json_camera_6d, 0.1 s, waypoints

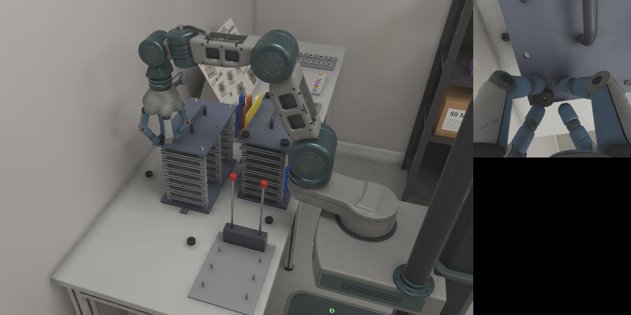R -195 -57 1210, -1 79 62, 29 59 -75, 34, tips 0 -27 158, 26 0 157, 0 26 157, -28 0 158. Base. Camera 951, 1 -79 -62
{"arm": {"position": [-0.195, -0.057, 1.210], "rotation": [0.956, -0.171, 0.239, 0.294, 0.593, -0.750], "gripper": 0.034, "thumb": [0.000, -0.027, 0.158], "index": [0.026, 0.000, 0.157], "middle": [0.000, 0.026, 0.157], "ring": [-0.028, 0.000, 0.158]}, "base": [0.000, 0.000, 0.000]}

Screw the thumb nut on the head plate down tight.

{"arm": {"position": [-0.203, -0.060, 1.213], "rotation": [0.957, -0.172, 0.235, 0.291, 0.591, -0.752], "gripper": 0.029, "thumb": [0.000, -0.024, 0.157], "index": [0.023, 0.000, 0.156], "middle": [0.000, 0.022, 0.156], "ring": [-0.023, 0.000, 0.156]}, "base": [0.000, 0.000, -0.001]}
